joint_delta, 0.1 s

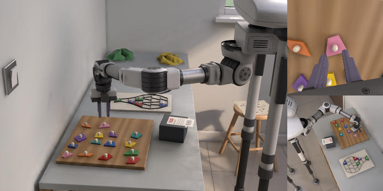R joints -32 92 98 90 88 82 17, 784 -123 78, 0 0 -100, -96 -26 0, 26. Torso joints 614. Base. Camera 579 1520 851, 2 -92 -38, -100 -2 2

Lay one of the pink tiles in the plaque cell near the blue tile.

R502492508497508492500500 B500500500
